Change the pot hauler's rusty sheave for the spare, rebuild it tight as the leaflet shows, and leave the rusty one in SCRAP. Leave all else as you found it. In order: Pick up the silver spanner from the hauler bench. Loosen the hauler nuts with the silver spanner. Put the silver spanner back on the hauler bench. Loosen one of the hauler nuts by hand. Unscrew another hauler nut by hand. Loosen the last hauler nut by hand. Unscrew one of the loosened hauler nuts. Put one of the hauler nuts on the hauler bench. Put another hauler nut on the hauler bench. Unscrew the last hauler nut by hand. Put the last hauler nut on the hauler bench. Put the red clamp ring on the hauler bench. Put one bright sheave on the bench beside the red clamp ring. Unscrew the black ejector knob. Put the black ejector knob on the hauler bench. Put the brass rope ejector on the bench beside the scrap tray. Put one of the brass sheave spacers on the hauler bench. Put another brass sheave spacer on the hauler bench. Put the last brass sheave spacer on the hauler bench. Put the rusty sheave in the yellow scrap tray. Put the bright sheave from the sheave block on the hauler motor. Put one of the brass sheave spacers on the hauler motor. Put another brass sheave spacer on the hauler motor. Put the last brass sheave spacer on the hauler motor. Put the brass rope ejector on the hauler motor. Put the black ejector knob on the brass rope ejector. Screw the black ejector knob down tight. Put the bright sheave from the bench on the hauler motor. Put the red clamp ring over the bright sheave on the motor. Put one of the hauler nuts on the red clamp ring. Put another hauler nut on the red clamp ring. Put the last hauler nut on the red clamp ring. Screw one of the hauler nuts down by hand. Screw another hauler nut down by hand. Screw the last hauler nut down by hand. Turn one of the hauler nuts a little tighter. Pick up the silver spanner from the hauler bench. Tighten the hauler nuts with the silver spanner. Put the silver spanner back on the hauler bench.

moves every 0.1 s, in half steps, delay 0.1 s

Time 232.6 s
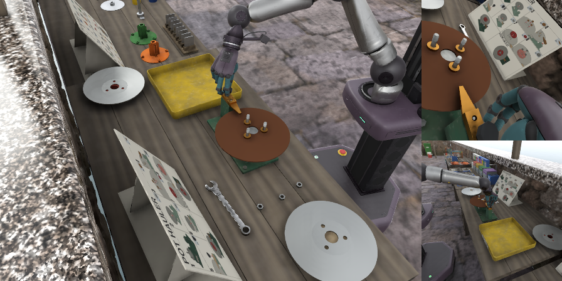C547 R517686485500600500459500409029t512523624i524568625m502565625r490543556l478542551e608616533

Rt503489499i500513500m502514500r500499504l500499503
Rt502494500i500506500m503508500r500497505l501497504
Rt501500500m504502500r500499506l501499505
Rt500503501r500500504
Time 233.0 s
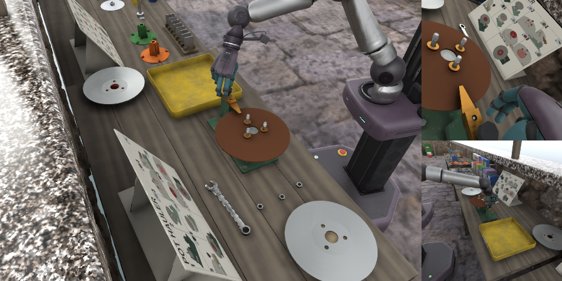C547 R517686485500600500459500409049t515514624i523579625m504578625r490541561l478539555e608616533

Rr500501503l500500503
R500488500r500500502
R496470499498504502500l500500502
R495458497498514502500r500499501
